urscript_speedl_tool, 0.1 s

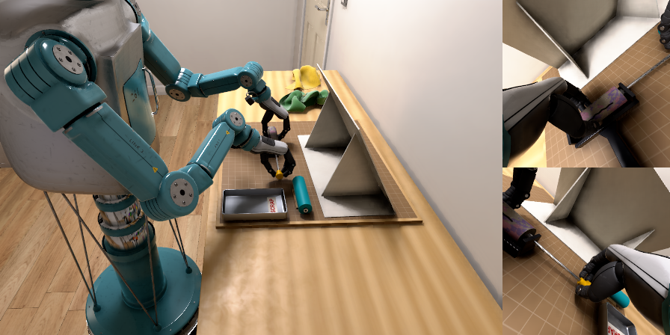R 83 598 798, 21 98 1, 98 -21 4, 16, tips 14 31 124, 21 60 125, 4 64 126. L 77 595 1000, -13 99 -7, -99 -13 -5, 29, tips 15 -23 124, 21 -67 125, 5 -67 125. Camera 638, 0 59 81, 100 0 0

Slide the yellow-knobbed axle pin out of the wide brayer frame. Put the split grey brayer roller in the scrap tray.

speedl(in_tool([0.026, 0.001, -0.001, 0.00, 0.00, 0.00]), a=5) # right
rq_move(212) # right
set_thumb([0.000, 0.000, 0.000]) # right
set_index([0.000, 0.000, 0.000]) # right
set_middle([0.000, 0.000, 0.000]) # right
speedl(in_tool([0.000, 0.000, 0.000, 0.00, 0.00, 0.00]), a=5) # left
rq_move(219) # left
set_thumb([0.001, 0.013, 0.011]) # left
set_index([-0.001, -0.017, 0.008]) # left
set_middle([0.000, 0.000, 0.000]) # left
